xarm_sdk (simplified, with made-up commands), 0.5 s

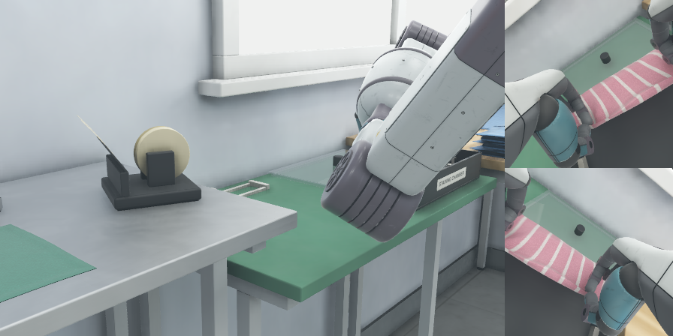R 546 -387 85, -16 0 -99, 99 1 -16, 0, tips 23 45 133, 29 64 136, 8 56 78. L 546 -200 86, -16 0 -99, -99 0 16, 0, tips 20 -47 132, 28 -62 135, 9 -56 79. Base. Camera -52 900 375, 64 -72 -25, -75 -67 0
right.set_servo_cartesian([546.1, -387.4, 85.0, -170.6, 0.0, 90.4])
right.set_gripper_position(0)
right.move_thumb(23.1, 45.4, 133.4)
right.move_index(28.7, 63.7, 135.6)
right.move_middle(8.4, 55.9, 78.4)
left.set_servo_cartesian([546.0, -199.9, 85.6, 170.9, -0.1, -90.2])
left.set_gripper_position(0)
left.move_thumb(19.7, -46.7, 132.4)
left.move_index(28.2, -61.8, 134.6)
left.move_middle(8.8, -55.5, 78.7)
base.move(0.0, 0.0, 0.0)

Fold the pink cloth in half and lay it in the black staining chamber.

right.set_servo_cartesian([500.8, -387.2, 35.6, -162.5, -0.2, 90.3])
right.move_thumb(25.3, 56.6, 128.3)
right.move_index(29.9, 53.0, 129.2)
right.move_middle(8.4, 55.2, 78.5)
left.set_servo_cartesian([501.3, -199.9, 36.5, 162.7, -0.2, -90.2])
left.move_thumb(25.3, -57.5, 126.9)
left.move_index(30.2, -52.5, 128.5)
left.move_middle(8.8, -55.6, 78.6)
base.move(0.1, 0.1, 0.0)
